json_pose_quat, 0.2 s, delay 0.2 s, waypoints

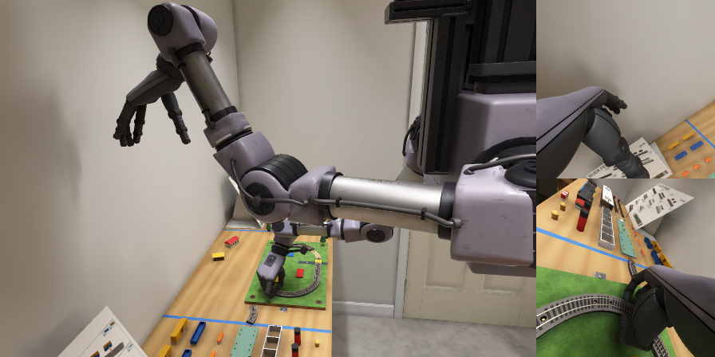R 473 -376 870, -1 0 -100, 48 87 0, 11, tips 15 27 108, 22 62 110, 5 44 64, -12 42 58, -28 39 52. L 623 -33 1484, 0 0 -100, -100 0 0, 96, tips 15 12 123, 26 -105 124, 5 -106 125, -16 -106 122, -40 -102 103. Base. Camera 261 594 1606, 20 -93 -30, -98 -20 -5
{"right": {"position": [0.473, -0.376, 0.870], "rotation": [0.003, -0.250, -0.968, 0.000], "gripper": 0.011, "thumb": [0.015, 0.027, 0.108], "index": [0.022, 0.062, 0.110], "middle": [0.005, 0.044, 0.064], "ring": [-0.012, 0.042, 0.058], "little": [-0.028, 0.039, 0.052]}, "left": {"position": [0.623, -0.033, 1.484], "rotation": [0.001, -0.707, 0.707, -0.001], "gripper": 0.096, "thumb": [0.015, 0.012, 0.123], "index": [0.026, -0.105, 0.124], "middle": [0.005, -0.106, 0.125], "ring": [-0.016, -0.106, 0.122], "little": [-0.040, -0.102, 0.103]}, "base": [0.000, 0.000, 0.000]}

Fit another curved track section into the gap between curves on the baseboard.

{"right": {"rotation": [0.002, -0.255, -0.967, -0.006], "gripper": 0.010, "ring": [-0.011, 0.042, 0.058], "little": [-0.027, 0.039, 0.052]}}
